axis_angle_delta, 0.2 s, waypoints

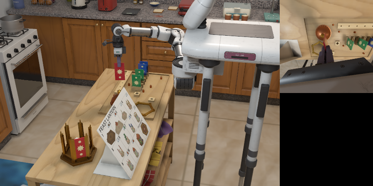R 662 -191 275, 0 0 -100, 24 -97 0, 3. Base. Camera 53 1685 1181, 22 -84 -49, -97 -24 -2

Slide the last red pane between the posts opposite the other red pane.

position: 1.2 5.9 0.4; rotation: 0.12 -0.02 0.99 2.5; gripper: 0.0
base: 0.0 0.0 0.0
